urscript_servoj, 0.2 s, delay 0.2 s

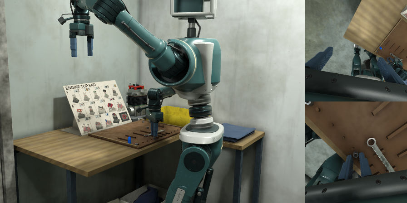R joints 38 49 -81 133 -135 90 35, 246 -155 862, 0 0 -100, 73 -68 0, 17. L joints 142 43 -118 94 126 -98 44, 430 231 1283, 0 0 -100, 0 -100 0, 110. Torso joints 481. Base. Camera -300 1401 1330, 33 -93 -18, -94 -34 2
servoj([0.6662, 0.8484, -1.4145, 2.3159, -2.3607, 1.5700, 0.6035]) # right
rq_move(215) # right
servoj([2.4709, 0.7429, -2.0636, 1.6364, 2.2056, -1.7056, 0.7740]) # left
rq_move(0) # left
set_torso([0.481])
set_base([0.000, 0.000, 0.0000])

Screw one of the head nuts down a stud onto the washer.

servoj([0.6435, 0.8423, -1.4320, 2.2764, -2.3946, 1.5333, 0.5890]) # right
